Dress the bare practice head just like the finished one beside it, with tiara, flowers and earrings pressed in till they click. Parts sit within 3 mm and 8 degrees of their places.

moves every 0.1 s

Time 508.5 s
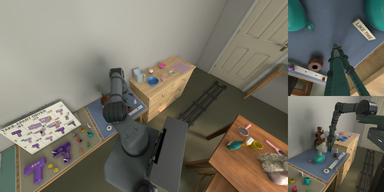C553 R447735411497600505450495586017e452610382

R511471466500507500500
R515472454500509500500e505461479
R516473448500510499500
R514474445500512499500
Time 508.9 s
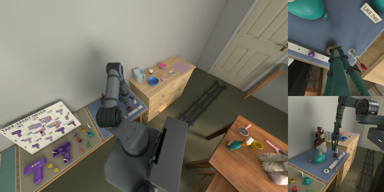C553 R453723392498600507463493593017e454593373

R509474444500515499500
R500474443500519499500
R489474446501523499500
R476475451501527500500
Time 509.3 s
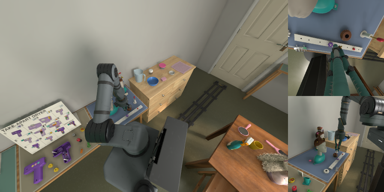C553 R451710369501600509492491599017e451581352

R465476456502529501500
R457479463502530501500
R451481469503530501500
R446485478503530502500
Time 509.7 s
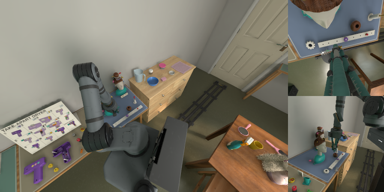C553 R432701355505599513536486592017e434570337

R443489487503528502500e450490483
R446494499502523502500e457497491
R450499507502517503500e464503500
R452502513502514503500e469505505
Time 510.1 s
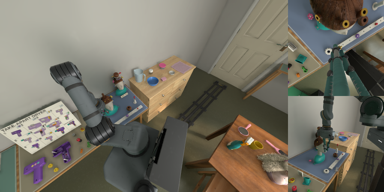C553 R411699355508598515563483576017e415568333

R455505519502512502500
R456507523502510502500
R456509525502509502500
R454510526502509503500
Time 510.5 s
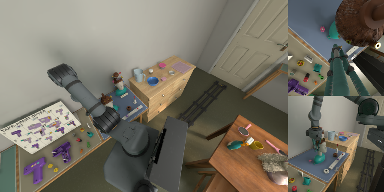C553 R393703364510598517574482565017e405574337

R460508521501508503500
R470506516501506502500
R483503510
R494501504501501501500
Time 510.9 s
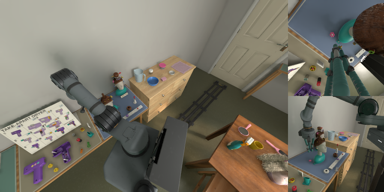C553 R383705371509598517578482560017e401582339

hold
hold
hold
R510500498
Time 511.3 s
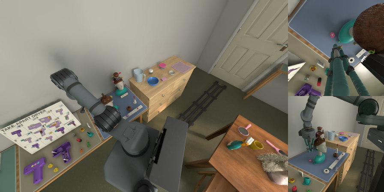C553 R383705371509598517578482559017e401582339

R520500496
R523499497
R520499501
R515500504
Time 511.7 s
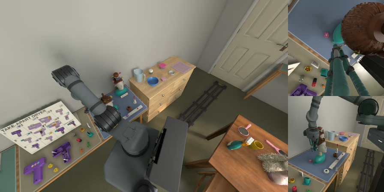C553 R392705370509598517579483559017e404578341

R509501505
R504500503
hold
hold
hold
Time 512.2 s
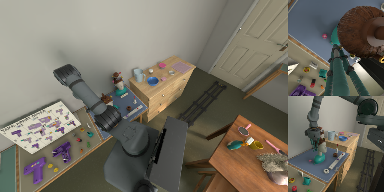C553 R393705371509598517579482559017e406578343

R500500500502501497490
R501499501505501494500
R502500501507501491500
R502500501507501491500
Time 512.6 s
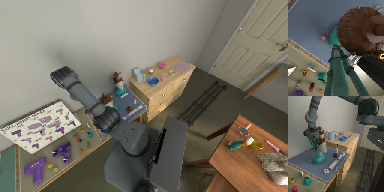C553 R394704372517596523578473557017e402580339

R503500502
R505500504
R507499505497500505500
R508499506494499508500
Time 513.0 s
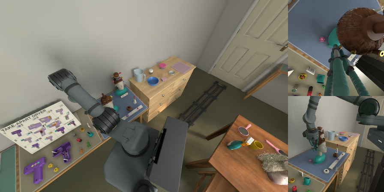C553 R394704372517595525577471557017e402580339

R508499506495500505500
R506501505
R503501502
R501501501500500499508
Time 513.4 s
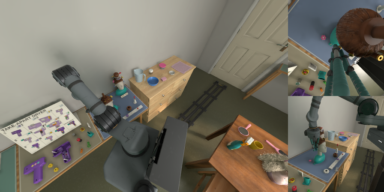C553 R395704372513597520578478558016e405578342

R501501500
hold
hold
R500501500
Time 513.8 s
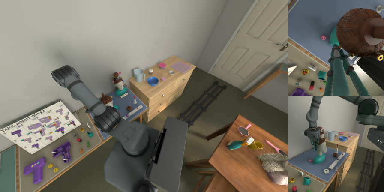C553 R394704372513597520578478558017e404578341

R499501499
hold
hold
R498501498500500500511
